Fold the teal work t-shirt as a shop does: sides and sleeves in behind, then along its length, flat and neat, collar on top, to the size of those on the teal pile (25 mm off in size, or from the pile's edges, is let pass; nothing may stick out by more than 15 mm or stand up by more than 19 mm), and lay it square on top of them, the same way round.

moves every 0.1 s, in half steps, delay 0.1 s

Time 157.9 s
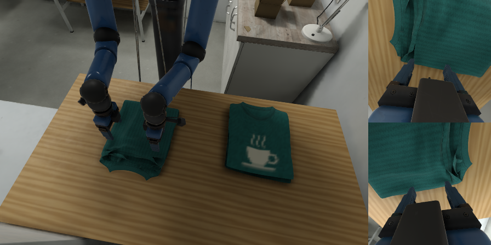C559 R431677347499600496481496402076e423628429 L478677336499600496519504598076e511628411

R517514492497500492475 L480514501499500510474
R519516490495498491500 L476516499500502512500
R519516488495498491462 L476516499499502510471
R519516490495500489500 L476514499499500510500
R517514490495500489475 L476514499500500512487
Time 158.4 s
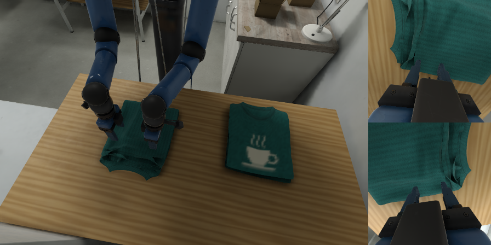C559 R435680345506600493482494402050e423628429 L473680336492600496520506598038e511628411

R517514490495500491500 L476516501500500512500
R519516490495500491487 L478516501500500512488
R519516490495498491500 L478514499498502512500
R519516490495498491488 L476514499497502510487
R519514490495500489500 L476514501499500510500
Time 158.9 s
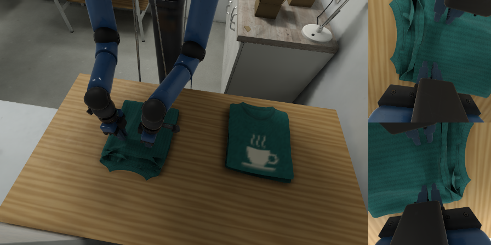C559 R440685342515598489481492402012e423628429 L467685336481598495519509598013e511629411

R517514490495500491500 L478514499499500510500
R507520495497500494500 L486520500
R504524499 L494524501
R500524500 L500524502500500502500
R500520500 L502520500
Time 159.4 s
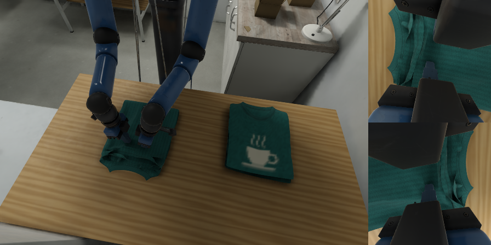C559 R444690340522597486481490402000e422628428 L462690336475597494519511598000e510628411

R500514500 L502516500
R500510500 L500510500
R500506500 L500506502
L500506500
hold
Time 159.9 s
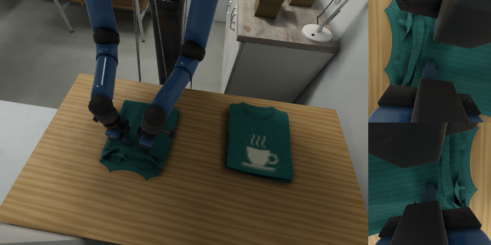C559 R444693340522596485481490402000e423628428 L462693335474596494519511598000e510628411

hold
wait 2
R500506498500500500510 L500506500500500500510
R499506496500500500515 L500506498500500500515
R497504494 L499506496
R497504492500500500523 L499506492502500500520
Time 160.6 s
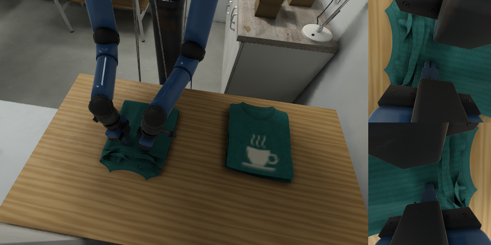C559 R444693340522596485481489402000e423628427 L462693335474596494519511598010e510628411

R499506492 L499506494
R499506494502500500511 L499506494502500498508
R497506494 L499506492
R497506494504500499508 L499508492504500499508
R497506492506500499500 L499506490504500499500
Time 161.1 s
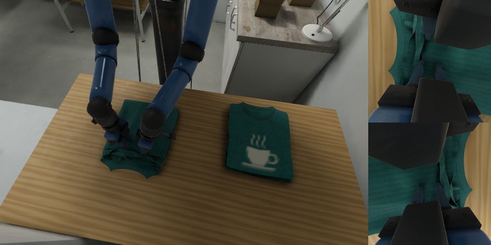C559 R443693338522596486481490402037e423627425 L462693333475597495519510598036e509627408

R499508492506500499508 L499506492504500499508
R499506490504500499500 L499506490504500499500
R499506492504500499508 L499506492504500499508
R497506490 L499506490502500500500
R499506492502498500507 L501508492502500500508
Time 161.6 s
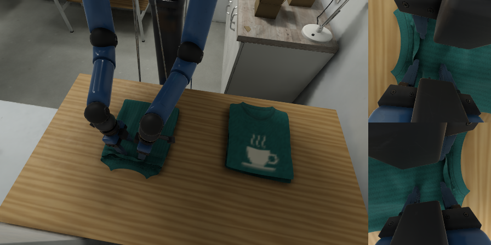C559 R443693335523597490481495402054e423624420 L461693331475597499519506598054e508625403

R499504490 L499506490
R497506492502500500508 L499506492502500500508
R497504490 L499506490
R499506492500500500508 L499506492500500498507
R499504490500500500500 L499504490
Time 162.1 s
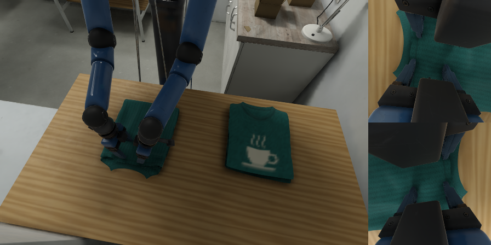C559 R442693333523597492481496402075e423622416 L461693328475597501519504598075e506623400

R497506492500500500508 L499506492500500500508
R497504490 L499506490
R499504492500500500507 L499506490500500500508
R499504490 L498504488
R497506492 L499506492
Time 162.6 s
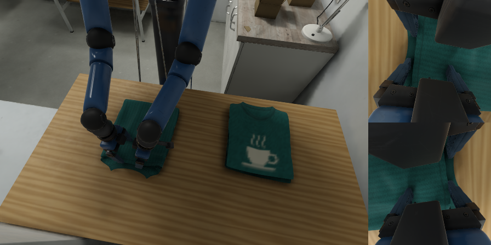C559 R442693331523597493481497402092e422620413 L460693326476597502519502598092e505620397

R497504490 L499504490
L499504490
R499500494 L499502492
R499496496 L499496496
R499486496 L500484498
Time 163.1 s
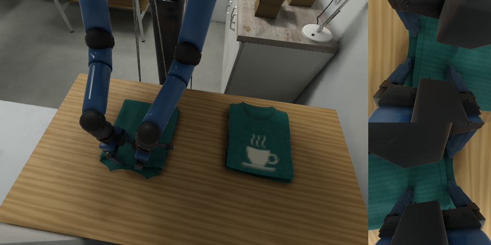C559 R442693329523597493481498402092e422619411 L460693324476597502519502598092e505619395

R498472500500500500500 L500472500
R495458505 L506458501
R489448509 L513448504
R484444516 L521444509
R481444525 L528444515
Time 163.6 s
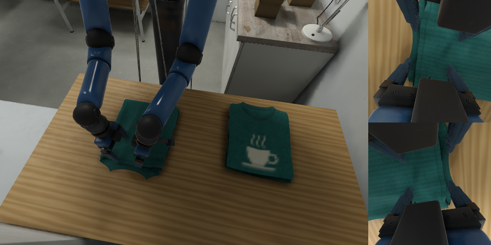C559 R440683330523597493481497402092e422621414 L462683325476597501519503598092e506621397

R481450527 L530450516
R483460526 L526460517
R486474520 L520474514
R492486513 L513486508
R497494506
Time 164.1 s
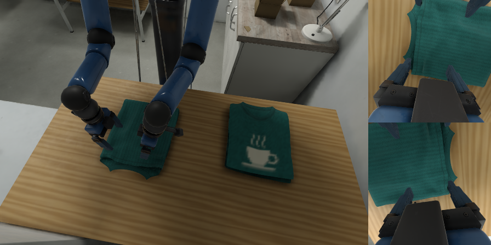C559 R435672336523597493481497402092e420625420 L469672329476597501519504598092e510625402

hold
R500500500 L500500500
hold
R500500502 L502498504
R500500514500500502500 L506500513500500498500
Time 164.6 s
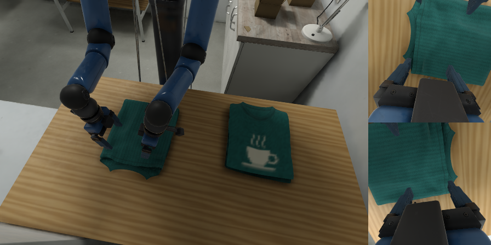C559 R435671337523597493481497402092e420625420 L469671329476597501519503598092e510625403

R502500530499500504493 L512500529499500496493
R506500548499500506500 L516500546497500494500
R508500562499500508488 L521502558495500495487
R506502566499502508500 L524502563495500493500
R506504566499500508483 L524504563495500493482
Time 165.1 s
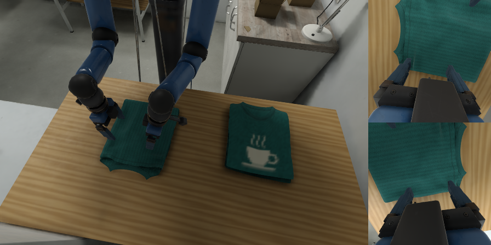C559 R436672348518598492481495402083e421629430 L473672340480598499519505598087e513629412

R506506562499500510500 L522506562497500492500
R506506560499500510495 L521506558497500492495
R508508560499500510500 L521508556495500491500
R507508558499502508495 L519508556495498491495
R507508556499502508500 L519508554497498492500
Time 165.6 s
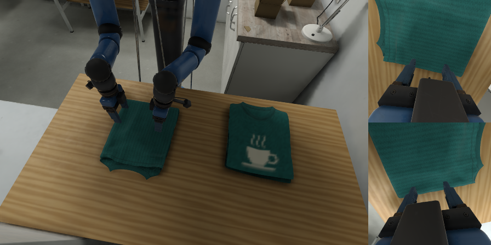C559 R438673365509599490481492402064e421634446 L479673356488599494519508598064e519634429

R505508554499500510494 L517508552497500492494
R505510552499500510500 L516510550495500493500
R506512550499500508496 L516512548495500493496
R508512547501500508500 L514512547497500492500
R508514545501500506500 L512514547497500492500
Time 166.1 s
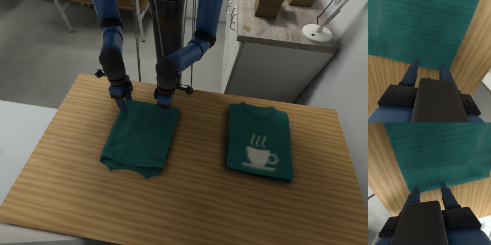C559 R439676380500599489481489402054e419635460 L484676370495599490519511598054e525635443

R507524543501500504500 L510524545
R507534541 L509534543
R509542539500500500500 L509542539
R508546533 L506546535
R505540526 L505540528
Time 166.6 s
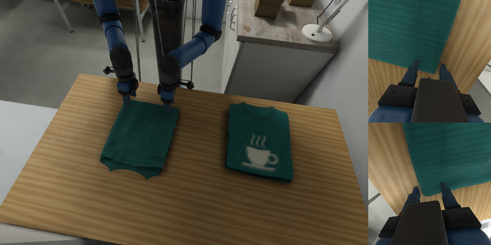C559 R441685391497599489481489402054e416635471 L487685382498599489519511597054e532634453

R502530518 L504532518
R501524510 L501526508
R501526504 L500524502
R500522500 L500522500
R500516500 L500518500
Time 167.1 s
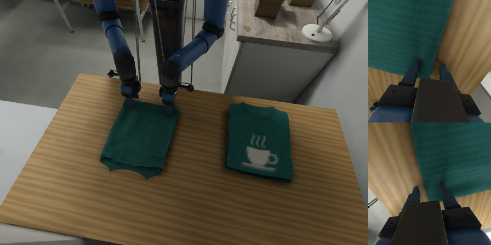C559 R442693394498599489481489402054e414634475 L487693385498599489519511597054e535633457

R500512500 L500512500
R500508500 L500508500
R500506500 L500506500
R500506500 L500506500
hold
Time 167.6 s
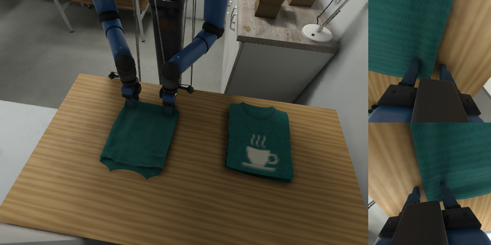C559 R442695394498599489481488402054e414634475 L487695385498599488519512597054e535633457

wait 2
R500504498500500500495 L500504498500500500495
R500504498498500500490 L500504498500500500490
R499502496 L499504496498500500500
R499504494498500500490 L499504494498500500485
R497504494498500500500 L499506496498500500500
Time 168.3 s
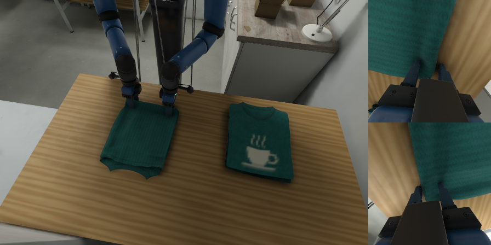C559 R442695394497599487481487403044e414634475 L487695385497599486519514597044e535633457

R498504496498500500495 L499506496498500500495
R497504494496500501500 L499504496498500500500
R497504494496500502495 L499506496496500501494
R499504494494500503500 L499506494494500501500
R499504494494500501497 L501506496496500501500
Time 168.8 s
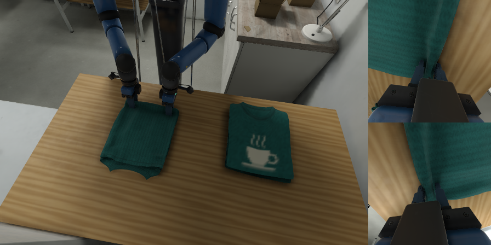C559 R442695392497598483481483403030e413634476 L487695383497598482519518596029e536633458

R497504494494500501490 L499506496496500502500
L499506496496500502500
R500504498500500500508 L499506496498500500500
R500504498500500500500
hold
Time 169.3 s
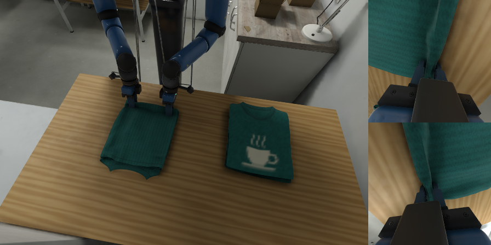C559 R442695391496598479481478404021e413634477 L487695383495597478519522596029e537633459

hold
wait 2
R499504496498500500495 L499506496498500500495
R499504494496500501490 L499506494496500501490
R497504494496500501500 L499506492494500501500
R497504492494500501490 L499506490494500501490
